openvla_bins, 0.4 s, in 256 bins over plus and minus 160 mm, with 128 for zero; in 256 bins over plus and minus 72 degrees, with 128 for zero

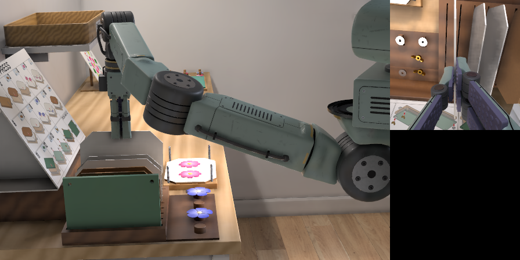R -174 2 1532, 0 96 29, 8 29 -95, 1. Base. Camera 587, -3 -96 -27

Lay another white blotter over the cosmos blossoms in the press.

150 112 152 145 92 138 0 128 128 128
